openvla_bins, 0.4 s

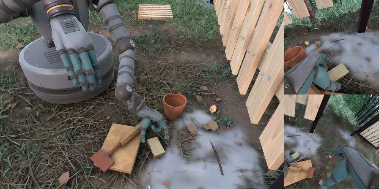R -140 -58 507, 0 77 64, 55 54 -64, 96, tips 15 -12 123, 21 106 124, 4 106 125, -13 107 122, -28 104 102. L 51 170 783, 7 96 27, -98 11 -14, 52, tips 15 -1 125, 15 -92 125, 7 -43 74, -10 -40 66, -21 -39 60. Camera 682, 0 -77 -64

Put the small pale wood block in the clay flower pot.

128 128 128 128 128 128 255 128 128 128 128 128 128 128 128 128 128 128 128 128 128 128 128 145 141 126 129 127 115 128 123 128 128 135 128 128 128 128 128 128 128 128 128 128
